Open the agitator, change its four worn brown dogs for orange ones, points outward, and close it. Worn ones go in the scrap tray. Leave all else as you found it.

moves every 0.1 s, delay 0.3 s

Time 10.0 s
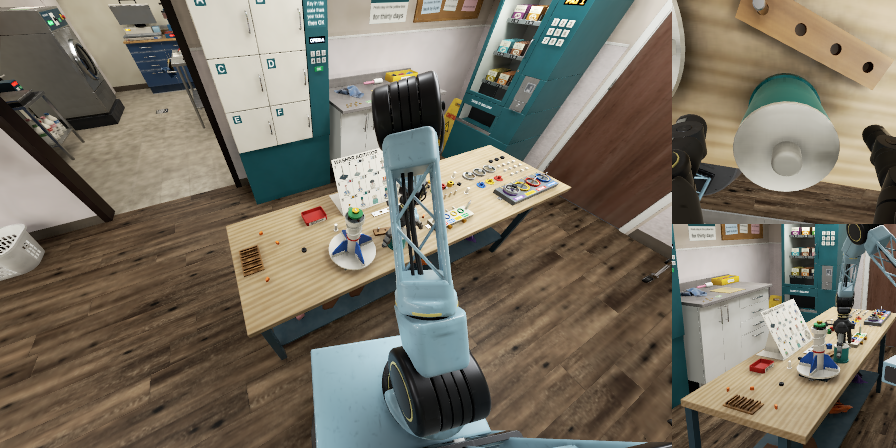C547 R572701418501600501582499558146t500416679i530617663m500585680r470617663e533541357

R499471499500501500500t500506499m500491500
R495455498500505500500t500509499m500491499
R490444497500511500500t500510499m500490499
R483439497499520500500t500509500m500490500
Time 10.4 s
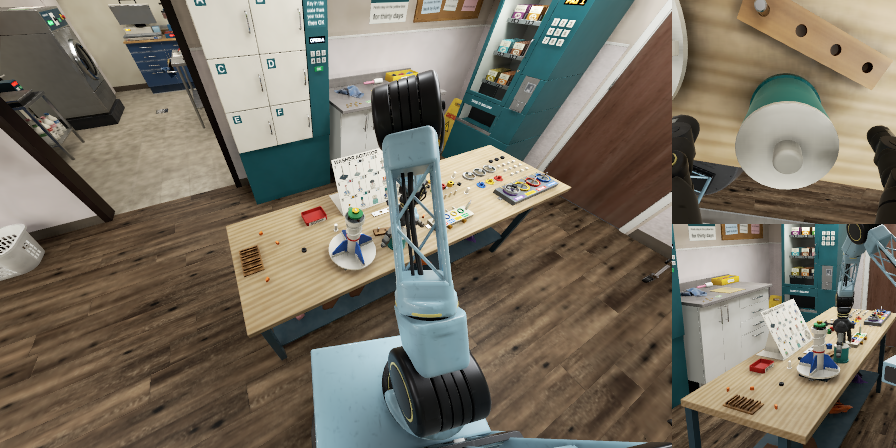C547 R572699418501600500582499558152t500411677i530624657m500587678r470625657e532540355

R479438495499529500500t500508500m500490500e471478462
R475441494499532500500t500507500m500489500e470480462
R472445494499532500500t500506500m500489500
R472457494499535500500t500507499m500489500
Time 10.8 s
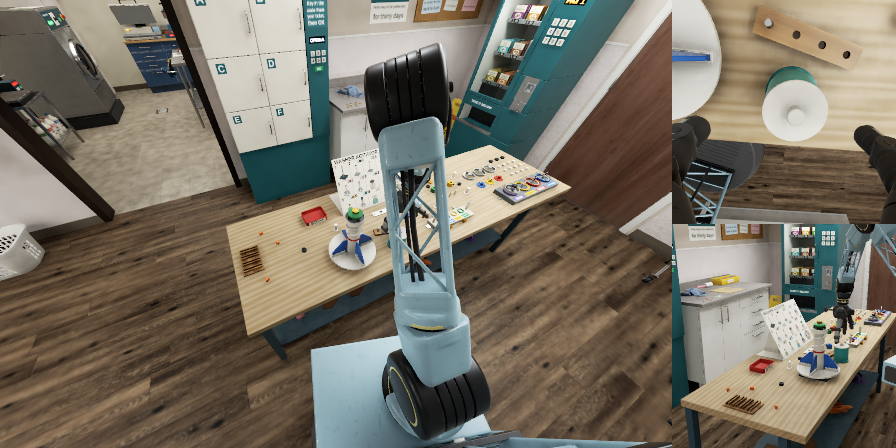C547 R568677417500600501590499544129t500422676i530624657m500575678r470625657e526529342

R472470494499538500500t500507499m500489500
R471479494499540500500t500508499m500488500
R470484494499540500500t500508500m500488500
R470487494499540501500t500509500m500488500e470504486
